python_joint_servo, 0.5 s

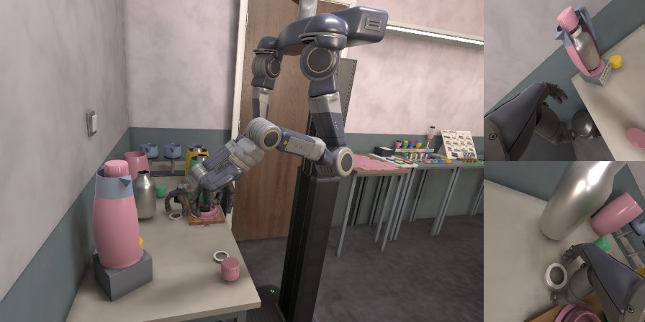R joints -24 10 19 44 -52 -37 83, 456 -218 39, 0 1 -100, 76 -64 0, 71, tips 15 3 125, 24 89 125, 7 90 125, -10 40 66, -22 39 59. L joints -28 -15 49 116 22 -70 -17, 379 305 312, 0 0 -100, -100 -1 0, 64, tips 15 -7 124, 24 -86 125, 7 -86 125, -10 -40 66, -21 -39 60. Torso joints 828. Base. Camera 493 908 635, -27 -92 -29, -96 26 8
right.servo_j([-0.417, 0.176, 0.329, 0.762, -0.905, -0.639, 1.451])
right.gripper.move(0.071)
right.move_thumb(0.015, 0.003, 0.125)
right.move_index(0.024, 0.089, 0.125)
right.move_middle(0.007, 0.090, 0.125)
right.move_ring(-0.010, 0.040, 0.066)
right.move_little(-0.022, 0.039, 0.059)
left.servo_j([-0.495, -0.270, 0.861, 2.019, 0.391, -1.217, -0.296])
left.gripper.move(0.064)
left.move_thumb(0.015, -0.007, 0.124)
left.move_index(0.024, -0.086, 0.125)
left.move_middle(0.007, -0.086, 0.125)
left.move_ring(-0.010, -0.040, 0.066)
left.move_little(-0.021, -0.039, 0.060)
torso.move(0.828)
base.move(0.000, 0.000, 0.000)

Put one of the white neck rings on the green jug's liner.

right.servo_j([-0.370, 0.240, 0.321, 0.593, -1.057, -0.568, 1.591])
right.move_ring(-0.010, 0.040, 0.065)
left.servo_j([-0.494, -0.270, 0.861, 2.020, 0.391, -1.217, -0.295])
left.move_middle(0.007, -0.085, 0.125)
